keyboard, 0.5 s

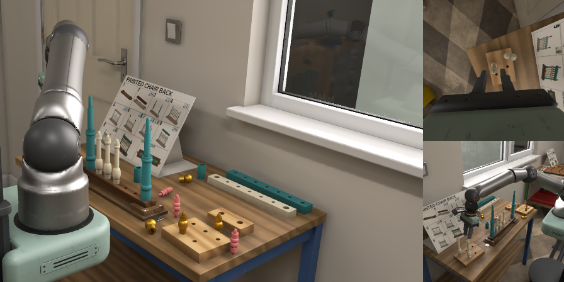R -509 461 1707, -10 98 18, 87 0 50, 30. Base. Camera 657, 2 31 95, 100 -7 0

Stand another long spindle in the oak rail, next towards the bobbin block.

> f36 s1
